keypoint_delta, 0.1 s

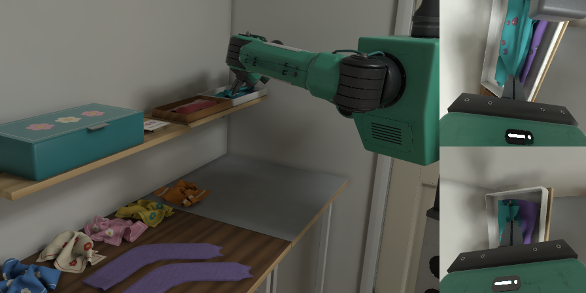R 132 335 1971, -40 77 50, 78 57 -25, 3. L 64 330 1830, -45 80 40, 75 58 -33, 2. Base. Camera 689, 1 30 96, 100 -3 0

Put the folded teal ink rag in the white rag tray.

R498500501504503499497498502 L496502501495497502502502499 B500500500
